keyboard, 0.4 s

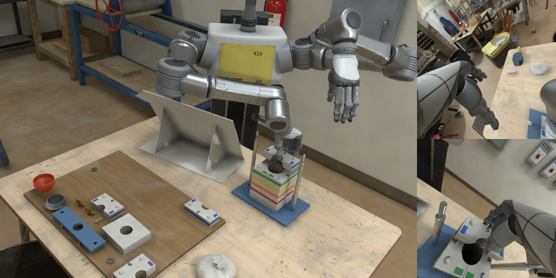R 308 766 1159, 0 100 1, 71 -1 71, 25, tips 15 29 134, 25 70 135, 7 71 136, -11 71 131. L 383 490 999, 0 100 0, -2 0 100, 104, tips 9 10 133, 25 -112 135, 6 -113 135, -11 -113 131. Base. Camera 953, 3 52 85, 100 -6 0

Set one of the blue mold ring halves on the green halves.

R> a1 f12 w1 q1 l1 x15
